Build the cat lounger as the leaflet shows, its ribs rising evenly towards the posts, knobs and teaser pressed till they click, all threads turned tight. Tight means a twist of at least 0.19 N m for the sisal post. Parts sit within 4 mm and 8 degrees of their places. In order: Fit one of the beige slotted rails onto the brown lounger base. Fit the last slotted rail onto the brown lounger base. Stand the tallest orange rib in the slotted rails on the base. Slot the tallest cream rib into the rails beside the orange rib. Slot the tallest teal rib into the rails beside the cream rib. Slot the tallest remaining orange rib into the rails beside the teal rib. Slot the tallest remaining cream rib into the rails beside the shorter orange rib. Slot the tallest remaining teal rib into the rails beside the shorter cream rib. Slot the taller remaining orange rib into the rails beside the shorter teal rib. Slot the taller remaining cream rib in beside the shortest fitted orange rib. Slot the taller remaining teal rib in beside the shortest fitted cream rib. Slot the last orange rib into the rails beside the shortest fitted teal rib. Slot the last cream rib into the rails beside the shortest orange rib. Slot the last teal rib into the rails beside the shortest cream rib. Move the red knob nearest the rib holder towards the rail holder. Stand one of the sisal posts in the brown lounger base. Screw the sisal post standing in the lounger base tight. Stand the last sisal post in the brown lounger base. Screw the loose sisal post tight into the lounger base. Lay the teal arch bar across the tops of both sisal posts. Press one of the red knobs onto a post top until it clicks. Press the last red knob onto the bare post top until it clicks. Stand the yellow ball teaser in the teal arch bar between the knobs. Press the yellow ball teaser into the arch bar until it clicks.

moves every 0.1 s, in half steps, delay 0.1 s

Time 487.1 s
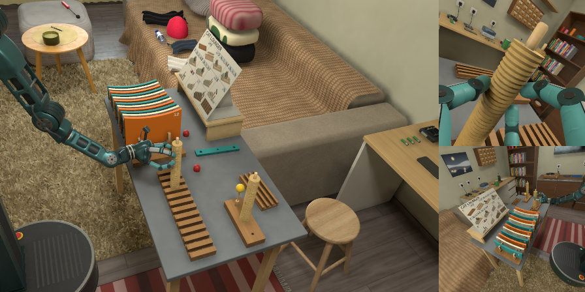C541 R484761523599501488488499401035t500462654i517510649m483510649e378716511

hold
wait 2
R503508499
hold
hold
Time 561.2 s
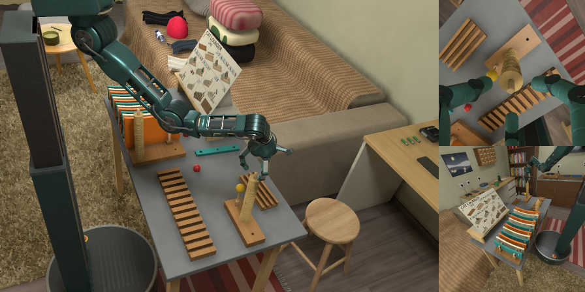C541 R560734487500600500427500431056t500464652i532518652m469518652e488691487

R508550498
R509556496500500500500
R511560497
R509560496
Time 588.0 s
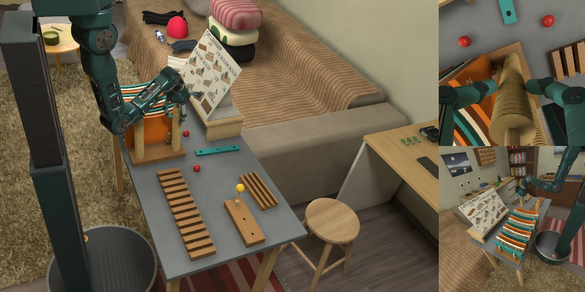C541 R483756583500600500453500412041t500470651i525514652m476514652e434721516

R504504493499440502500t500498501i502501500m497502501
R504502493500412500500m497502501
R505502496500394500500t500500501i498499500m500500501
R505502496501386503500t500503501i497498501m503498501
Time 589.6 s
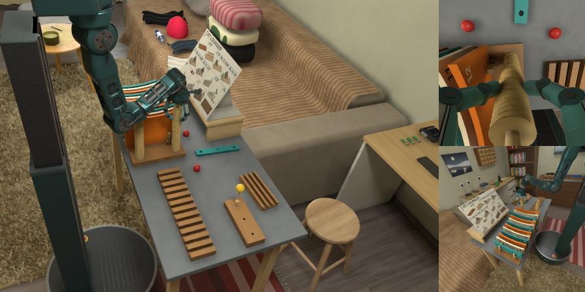C541 R483756583499600499474498404033t500475652i522513652m478512652e436721517

R503502495500460500500t500499499i501501499m499501499
R503502495498414499500t500499500i501501500m498501500
R505502496500394500500t500504499i495497498m505497498
R505502496501386503500t500514495i482490492m517490492
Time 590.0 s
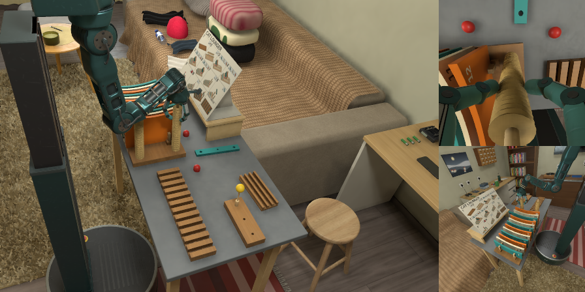C541 R483756583500600499489499401038t500472652i524514652m477513652e437720517

R505502496501386503500t500522490i472484484m527484484
R505502496499400502500t500525488i469482481m530483481
R502500497500424500500t500524488i470483481m529483482
R502500497500482500500i471483482m528484482
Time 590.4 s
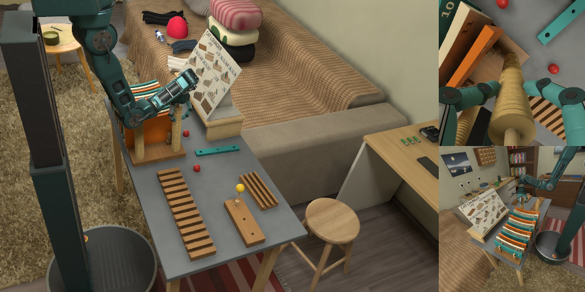C541 R483756583500600499562499422032t500475651i521512651m480512651e446718523

R502500497499542502500t500521490i474485485m525485485
R503500495499588502500i473484484m526485484
R503502495500608500500t500516494i480488490m520488490
R503502495501616498500t500517493i479488489m521488489
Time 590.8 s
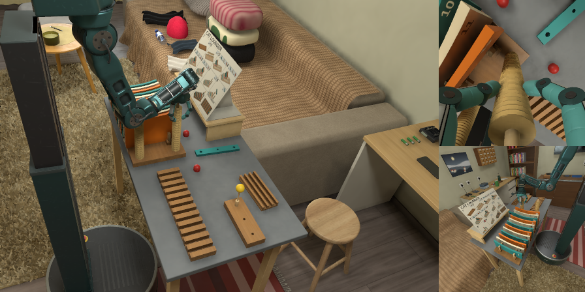C541 R483756583500600499549499413032t500475651i521512651m480512651e444718522

R503502495501614498500t500514495i483490492m517490492
R503502495501600498500t500505498i494496497m506496497
R503502495501576498500t500500499i501500500m500500499
R503502495501518498500t500499500m499500500
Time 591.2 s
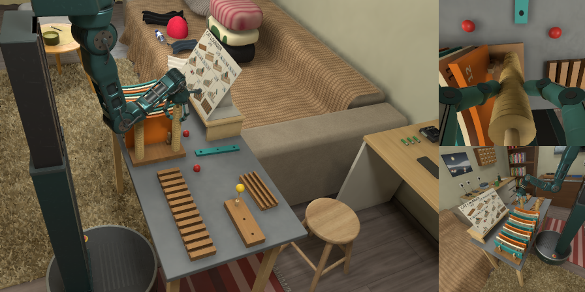C541 R483756583499600499473499404033t500474652i522513652m479512652e435721517

R503502495500458500500t500499500i501501500m499501500
R503502495499416502500t500498500i501501500m498501500
R505502496499394502500t500499500m500500501
R505502496499384502500t500504499i494497498m504497499
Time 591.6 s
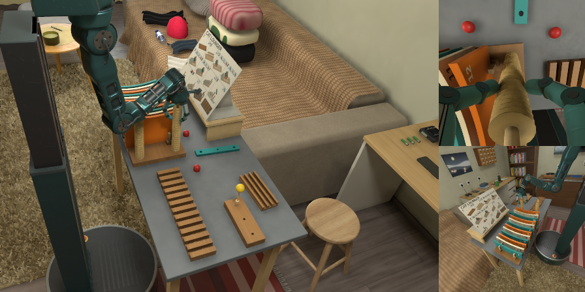C541 R483756583500600499489499401038t500472652i524514652m477513652e436720517

R505502496499386502500t500514495i482490492m517490492
R505502496501400503500t500523490i472484484m527485484
R504502498501424503500t500524489i471483482m528484482
R504500498500482500500
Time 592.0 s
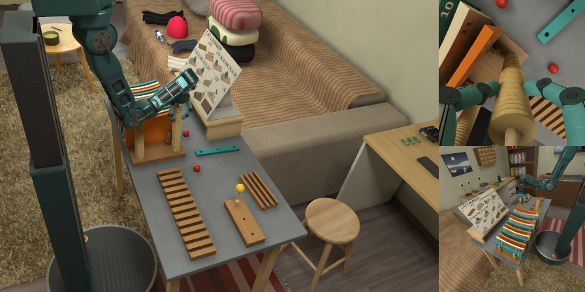C541 R483756582500600499562499422033t500475651i522513651m480512651e446718523

R502500497500542500500
R502502497500586500500t500520490i474485485m525486485
R502502497500608500500t500515494i480489490m519489490
R502502497500616500500t500517493i479488489m520488489
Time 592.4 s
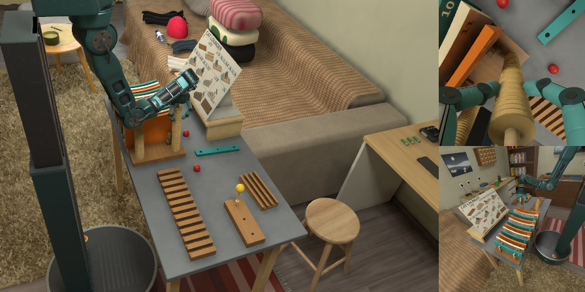C541 R483756583500600499549499413032t500475651i521512651m480512651e444718522

R503502495500614500500t500514494i482490491m517490491
R505502496501600498500t500505498i494496497m506496497
R505502496501576498500t500499500i501500500m499500500
R503502495500518500500t500499500
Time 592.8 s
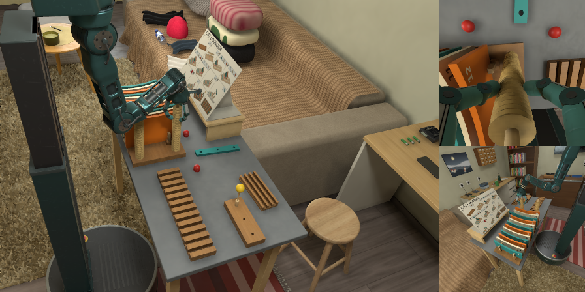C541 R483756583500600499473499404033t500474651i522513651m479512651e435721517

R503502495500458500500t500499500i501501500m499501500
R506502494499414502500t500498500i501501500m498501500
R505502496499392502500t500498501i501501501m500500501
R505502496499384502500t500503499i495497499m504498499
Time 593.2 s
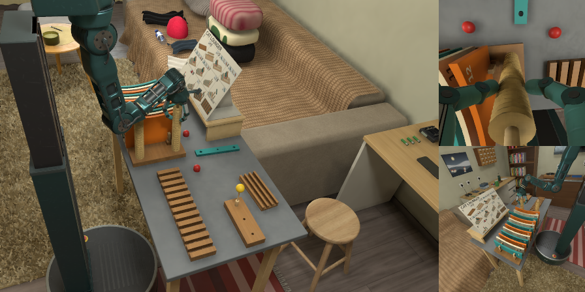C541 R483756583500600499489499401038t500472652i524514652m477513651e436720517

R505502496501386503500t500514495i483490492m517490492
R505502496501400503500t500523490i473484484m527484484
R502502497501424503500t500523489i472484482m528484482
R502500497500482500500
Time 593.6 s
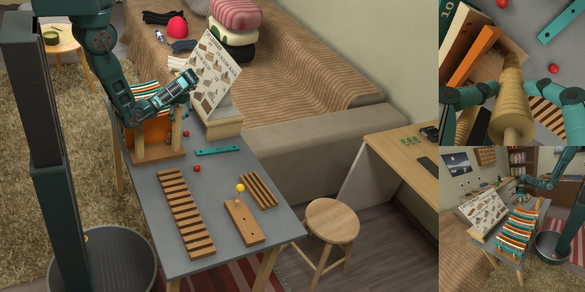C541 R483756582500600500562500422032t500474651i522512651m480512651e446718523

R502500497500542500500
R502500497500586500500
R502500497500608500500
R502502497500616500500
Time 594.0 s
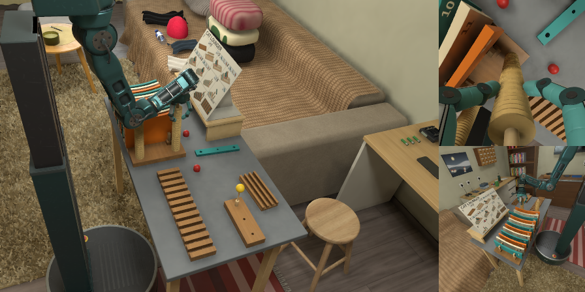C541 R483756582500600499549500413032t500475651i521512651m480512651e444718522

R503502495500614500500t500517492i478488488m521488488
R505500496501600498500t500506498i492496497m508496497
R505500496501576498500t500499500i501500500m499500500
R505500496500518500500t500499500
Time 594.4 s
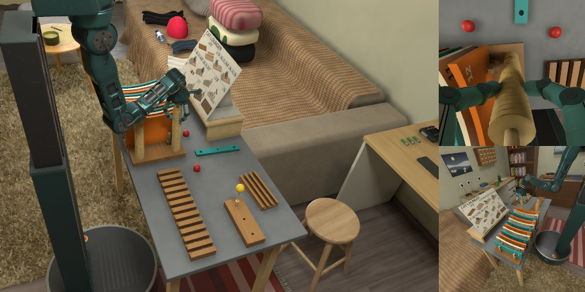C541 R483756583499600499473499404033t500474651i522512651m480512651e435721517

R503502495500458500500t500499500i501501500m499501500
R503504495499414502500t500498500i501501500m499501500
R505504496499392502500t500498501
R505502496499384502500t500509498i488493496m511493496
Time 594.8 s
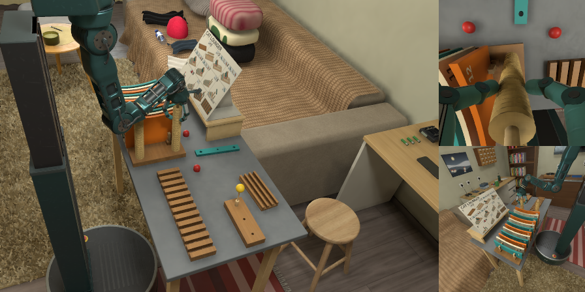C541 R483756583500600500489500401038t500472651i524514652m477513652e436720517

R505502496499386502500t500519493i477487489m523487488
R503502495501400503500t500524488i471483482m530483481
R502502497501424503500t500522489i472484483
R502502497499482502500m528484482
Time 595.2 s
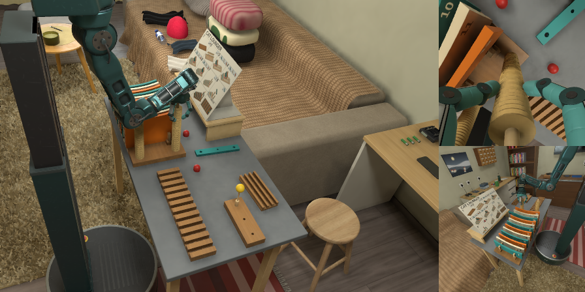C541 R483756583500600500562499422032t500475651i521512651m479512651e446718523

R502500497499542502500
R502500497500586500500
R502502497500606500500
R503502495500614500500
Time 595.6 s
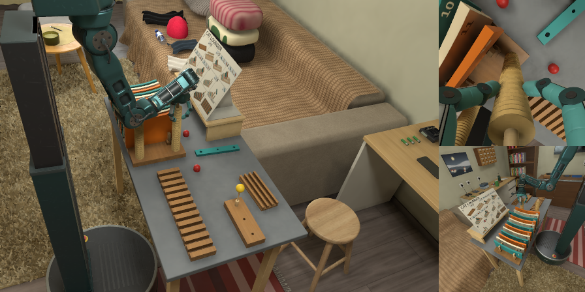C541 R483756583500600499548499413032t500475651i521512651m479512651e444718522

R503502495501614498500t500517493i479488489m522487488
R502502497501602498500t500506498i492496497m508495497
R503500495501582498500t500499500i501500500m499500500
R503502495500548500500t500499500
